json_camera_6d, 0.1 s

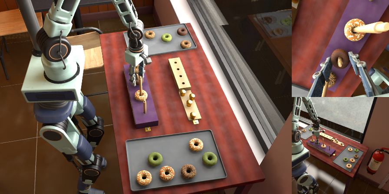R -41 -91 1431, 0 65 76, -59 61 -52, 51. Base. Camera 1113, -1 -64 -76
{"arm": {"position": [-0.041, -0.091, 1.431], "rotation": [0.807, 0.448, -0.384, -0.590, 0.614, -0.524], "gripper": 0.051}, "base": [0.000, 0.000, 0.000]}

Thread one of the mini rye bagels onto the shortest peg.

{"arm": {"position": [-0.041, -0.084, 1.439], "rotation": [0.807, 0.451, -0.381, -0.591, 0.619, -0.517], "gripper": 0.066}, "base": [0.000, 0.000, 0.000]}
